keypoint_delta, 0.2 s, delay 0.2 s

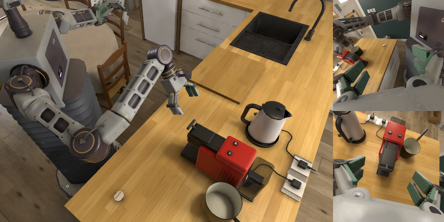R 84 685 600, 47 82 -33, -58 0 -82, 111. L -261 530 985, -9 52 -85, -99 1 11, 112. Camera 1041, 0 77 64, 100 0 0

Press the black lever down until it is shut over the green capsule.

R490486507497501497501500504 L500500500500500500500500500
